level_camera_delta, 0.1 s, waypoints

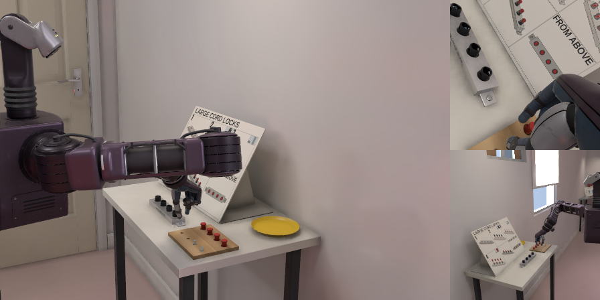R -101 521 1310, 0 100 1, 53 -1 85, 10, tips 13 23 104, 13 55 105, 6 37 62, -8 34 55, -18 33 50. Base. Camera 583, 1 25 97, 100 -2 0

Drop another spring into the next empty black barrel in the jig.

R531510433499499500501t500499500i500501500r500500499l500500500 B500499500
